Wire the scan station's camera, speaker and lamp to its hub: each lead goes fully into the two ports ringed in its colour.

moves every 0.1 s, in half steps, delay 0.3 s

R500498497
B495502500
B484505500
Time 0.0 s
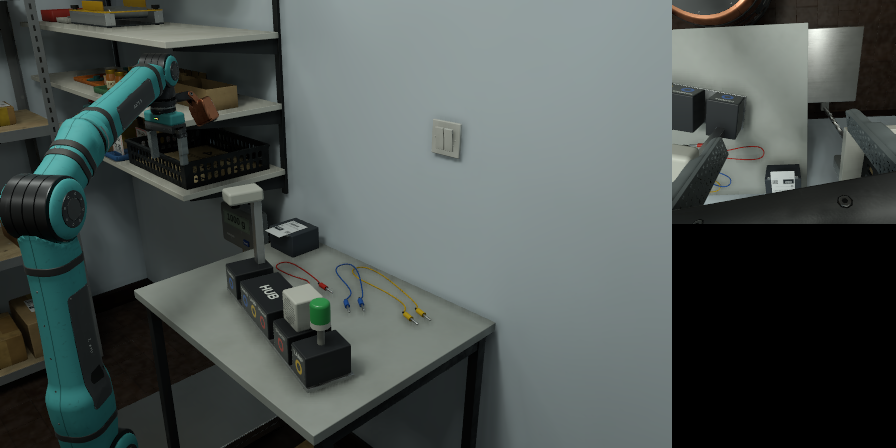C523 R388611636500600500420500560110

B469510500
B457514500
B450517500
B451516500
B459514500
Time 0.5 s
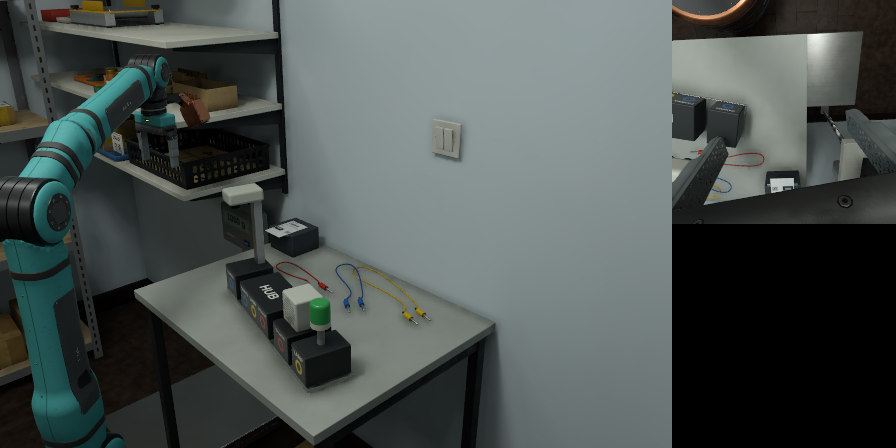C523 R381611630500600500420500560110

B472510501
B488504501
hold
hold
hold
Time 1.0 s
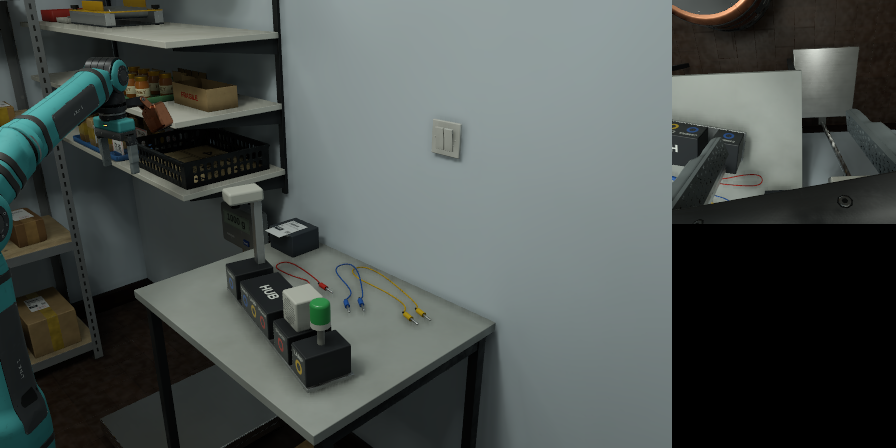C523 R361611618500600500420500560110

hold
hold
hold
hold
R526506491502506499460
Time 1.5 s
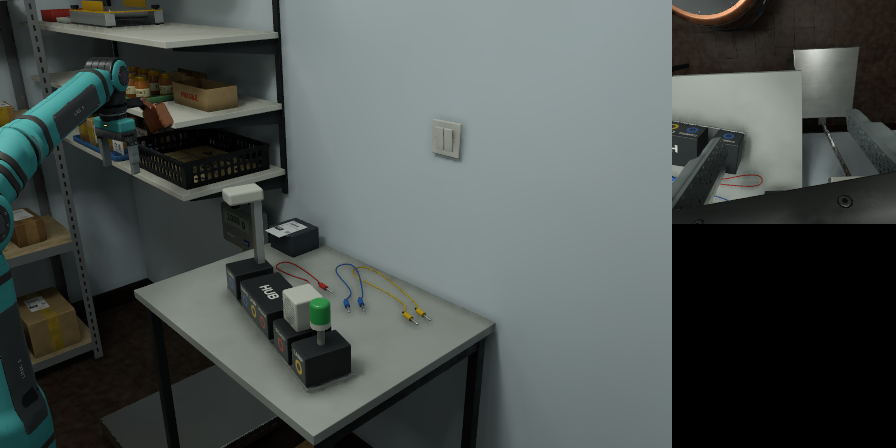C523 R362611618500600500420500560110

R554516482503512498460
R591528468506526495460
R619534456509538493460
R639536446511548488468
R649536440510554487500
R653538437510558485500
